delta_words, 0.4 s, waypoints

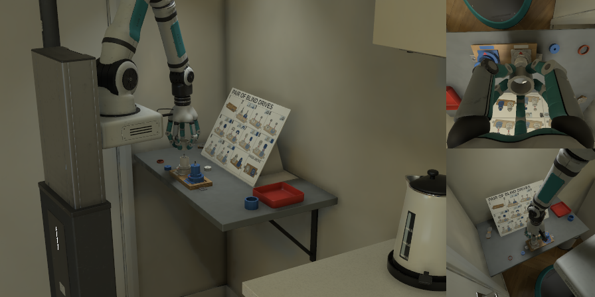R -148 667 2102, 0 100 0, 46 0 89, 40, tips 0 -27 146, 27 -9 147, 17 23 146, -16 23 146, -26 -8 147. Base. Camera 792, 0 31 95, 100 1 0

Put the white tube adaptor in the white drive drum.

R down 32 away 1 close 15t500513494i481506491m488484491r511484491l520506490 B500500500
